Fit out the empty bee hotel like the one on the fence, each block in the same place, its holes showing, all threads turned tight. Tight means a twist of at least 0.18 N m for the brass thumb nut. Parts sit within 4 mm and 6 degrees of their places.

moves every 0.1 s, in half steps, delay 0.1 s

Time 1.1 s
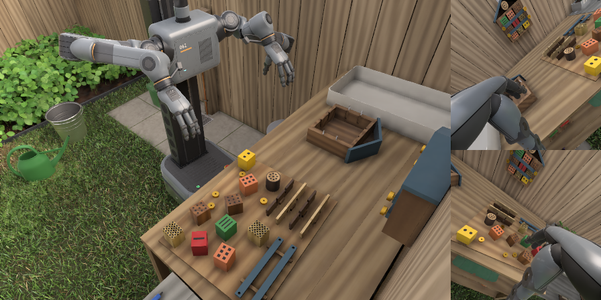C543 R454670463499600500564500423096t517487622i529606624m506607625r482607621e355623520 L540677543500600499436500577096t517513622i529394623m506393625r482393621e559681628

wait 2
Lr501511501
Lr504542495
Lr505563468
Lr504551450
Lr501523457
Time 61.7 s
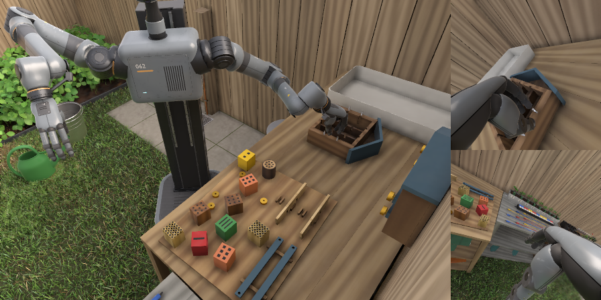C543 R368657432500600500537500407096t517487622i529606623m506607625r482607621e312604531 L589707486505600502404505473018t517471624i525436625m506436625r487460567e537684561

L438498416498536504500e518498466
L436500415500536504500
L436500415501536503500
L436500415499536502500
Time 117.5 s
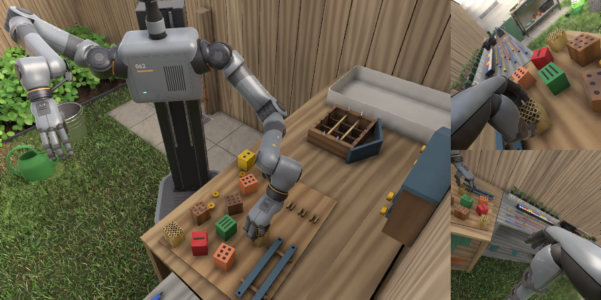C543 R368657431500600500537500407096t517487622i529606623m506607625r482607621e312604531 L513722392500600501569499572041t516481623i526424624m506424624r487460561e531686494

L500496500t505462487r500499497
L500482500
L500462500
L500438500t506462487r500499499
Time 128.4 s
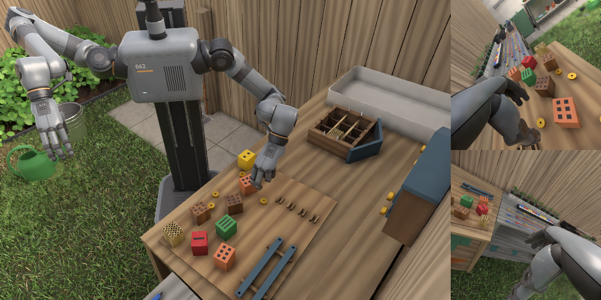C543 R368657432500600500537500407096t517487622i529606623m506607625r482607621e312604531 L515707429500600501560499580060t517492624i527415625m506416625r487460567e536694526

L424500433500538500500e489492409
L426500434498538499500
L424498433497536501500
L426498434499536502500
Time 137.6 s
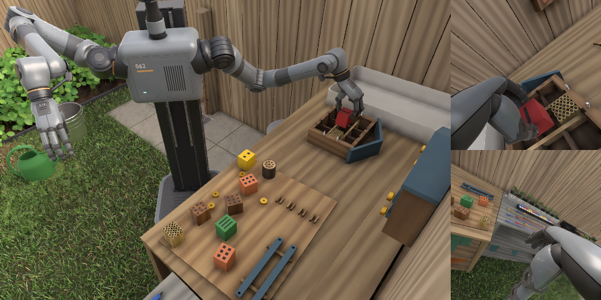C543 R368657431500600500537500407096t517487622i529606623m506607625r482607621e312604531 L611704517499600500426499567041t517483623i526426624m506426625r486457556e522694567

L503508499
L503510499500502500500
L501510498
L500510500
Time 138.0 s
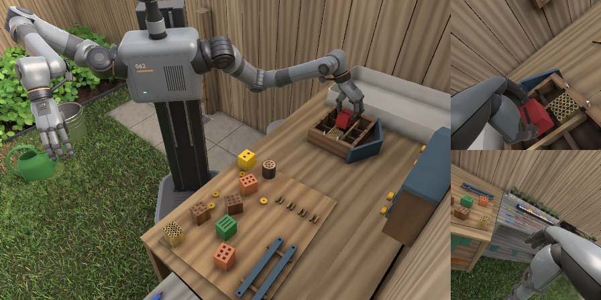C543 R368657431500600500537500407096t517487622i529606623m506607625r482607621e312604531 L611706516499600501427498568041t516483623i526426624m506426625r486457556e522694567

L500510500
L500510500
L498510499
L500510500
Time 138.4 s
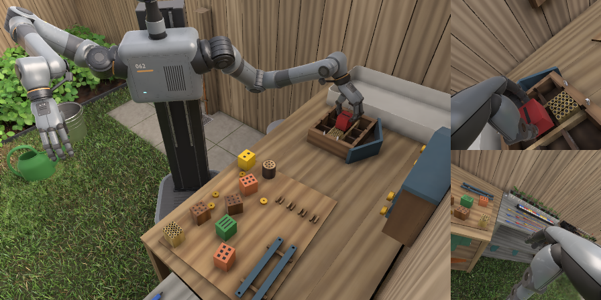C543 R368657431500600500537500407096t517487622i529606623m506607625r482607621e312604531 L611708516499600501427498568041t516483623i526426624m506426625r486457556e521695566

L500510500
L500510500
L500510500
L500510500
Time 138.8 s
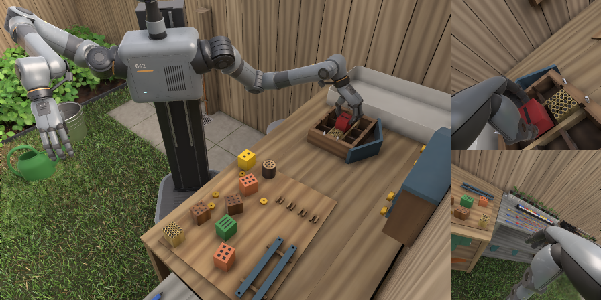C543 R368657431500600500537500407096t517487622i529606623m506607625r482607621e312604531 L611711516499600501427498568041t516483623i526426624m506426625r486457556e520695566

L500510500
L500510500
L500510500
L500510500t505461487
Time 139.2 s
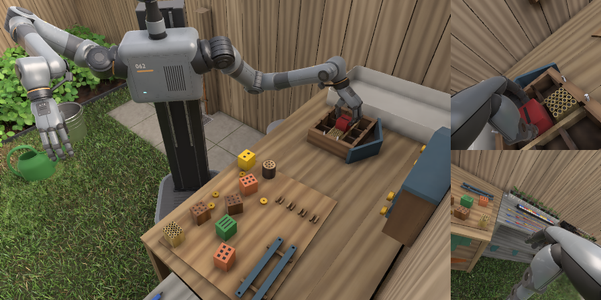C543 R368657431500600500537500407096t517487622i529606623m506607625r482607621e312604531 L611713516499600501427498568041t516483623i526426624m506426625r486457556e520696566

L498510499
L498510499
L500508500
L500508500
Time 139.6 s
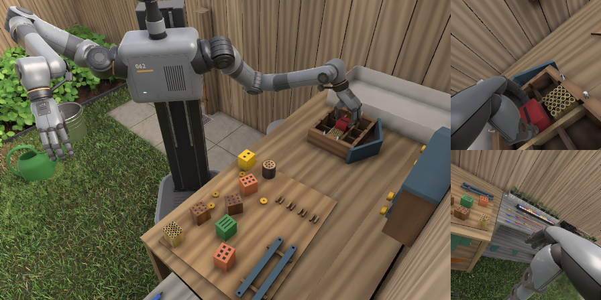C543 R368657431500600500537500407096t517487622i529606623m506607625r482607621e312604531 L611715516499600501427498568040t517483623i526426624m506426625r486457556e519697566

L500510500
L500510500
L500510500
L500510500
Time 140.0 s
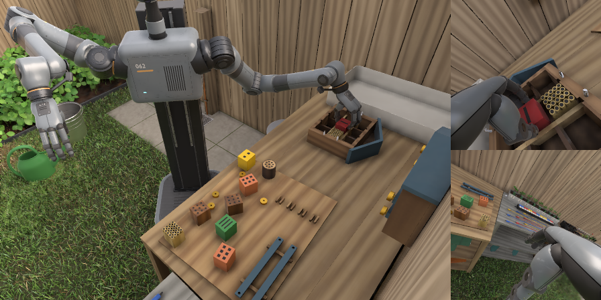C543 R368657431500600500537500407096t517487622i529606623m506607625r482607621e312604531 L611718516499600501427498568040t517483623i526426624m506426625r486457556e518697566

L499510502
L499510502
L500510500
L501508498
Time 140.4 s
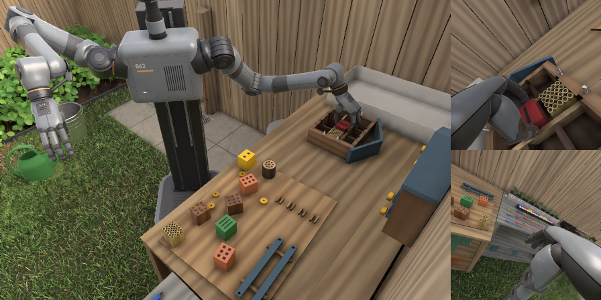C543 R368657431500600500537500407096t517487622i529606623m506607625r482607621e312604531 L611720516499600501427498568040t517483623i526426624m506426625r486457556e517698566

hold
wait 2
Lt502479496i499510498m500510497
Lt500499500i500501500m500501500
Lt500501500i500499500m500499500
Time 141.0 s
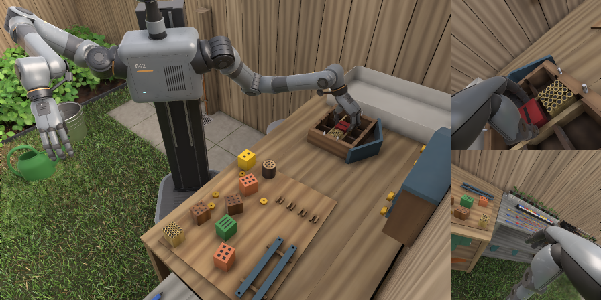C543 R368657432500600500537500407096t517487622i529606623m506607625r482607621e312604531 L611720516499600501427498568041t517484623i526426625m506426625r486457556e517698566

Lt500501500i500498500m500498500
Lt500501500i500498500m500498500
Lt500501500i500497500m500497500
Lt500507500i501492500m500493500r500501504
